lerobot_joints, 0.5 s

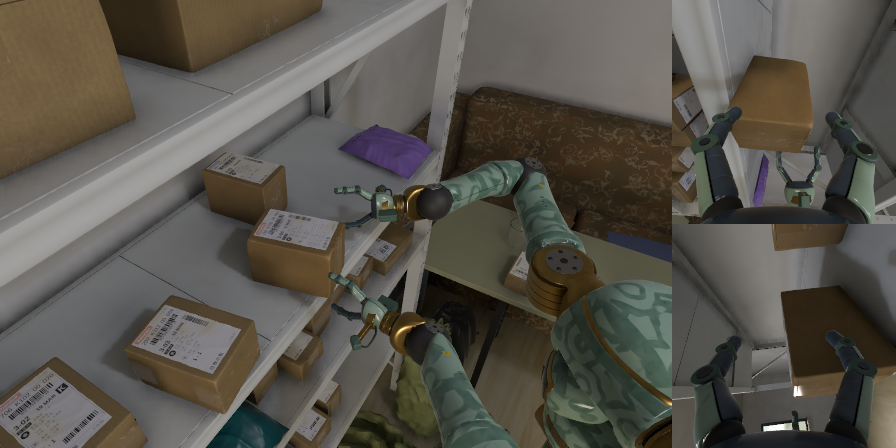R joints 82 113 -69 135 27 -36 -105, 352 -392 112, 98 -20 -7, -7 4 -100, 68, tips 0 -40 97, 0 39 97. L joints 105 1 -103 101 0 -49 -67, 401 -232 68, 65 -76 -2, 5 2 100, 67, tips 0 39 96, 0 -39 97. Torso joints 557. Camera 513 251 640, -17 -74 -65, -97 23 0
{"right_j1.pos": 81.7, "right_j2.pos": 113.5, "right_j3.pos": -69.2, "right_j4.pos": 135.2, "right_j5.pos": 26.8, "right_j6.pos": -36.1, "right_j7.pos": -104.5, "right_grip.pos": 82, "right_thumb_x.pos": 0.0, "right_thumb_y.pos": -40.4, "right_thumb_z.pos": 96.8, "right_index_x.pos": 0.0, "right_index_y.pos": 38.7, "right_index_z.pos": 97.1, "left_j1.pos": 105.4, "left_j2.pos": 0.8, "left_j3.pos": -103.4, "left_j4.pos": 100.9, "left_j5.pos": -0.3, "left_j6.pos": -48.8, "left_j7.pos": -67.4, "left_grip.pos": 81, "left_thumb_x.pos": 0.0, "left_thumb_y.pos": 39.4, "left_thumb_z.pos": 96.5, "left_index_x.pos": 0.0, "left_index_y.pos": -38.9, "left_index_z.pos": 97.1, "t1.pos": 556.7}

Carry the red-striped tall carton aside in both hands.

{"right_j1.pos": 84.4, "right_j2.pos": 114.1, "right_j3.pos": -79.2, "right_j4.pos": 136.6, "right_j5.pos": 14.5, "right_j6.pos": -34.8, "right_j7.pos": -96.8, "right_grip.pos": 82, "right_thumb_x.pos": 0.0, "right_thumb_y.pos": -39.7, "right_thumb_z.pos": 96.5, "right_index_x.pos": 0.0, "right_index_y.pos": 39.6, "right_index_z.pos": 96.8, "left_j1.pos": 108.1, "left_j2.pos": -1.7, "left_j3.pos": -104.2, "left_j4.pos": 101.0, "left_j5.pos": 5.4, "left_j6.pos": -49.5, "left_j7.pos": -69.6, "left_grip.pos": 82, "left_thumb_x.pos": 0.0, "left_thumb_y.pos": 39.4, "left_thumb_z.pos": 96.5, "left_index_x.pos": 0.0, "left_index_y.pos": -38.3, "left_index_z.pos": 97.1, "t1.pos": 556.3}
